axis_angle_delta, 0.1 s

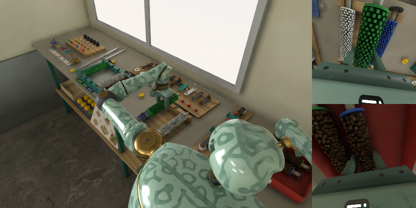R 587 -24 26, 0 0 -100, -100 -5 0, 48. L 390 504 133, 0 -1 -100, -1 100 -1, 47. Base. Camera -200 -115 888, 50 57 -66, 74 -67 -2

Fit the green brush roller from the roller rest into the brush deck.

right position: 0.0 0.0 0.0; rotation: -0.96 -0.17 0.20 0.1; gripper: 6.2
left position: 0.0 0.0 0.1; gripper: 3.0
base: 0.0 0.0 0.0
